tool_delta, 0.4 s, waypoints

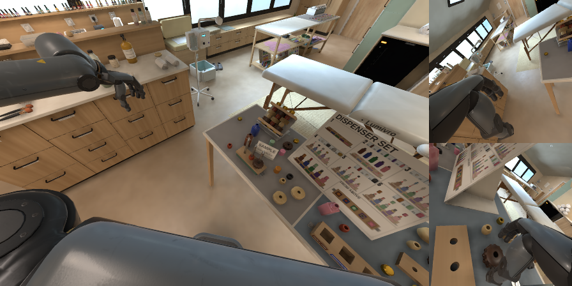R 778 620 -37, 0 100 1, 17 -1 99, 72, tips 16 2 124, 28 91 125, 6 91 124, -17 91 121. L -304 334 455, 0 100 0, -25 0 -97, 62, tips 16 -7 124, 27 -86 125, 6 -86 124, -16 -86 121. Base. Camera 1523, 0 79 61, 100 0 0

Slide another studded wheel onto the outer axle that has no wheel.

R501498519500501500499t500500500i500500500m500501500r500500500 L500500500500501501499t500500500i500500500m500499500r500500500 B500500500
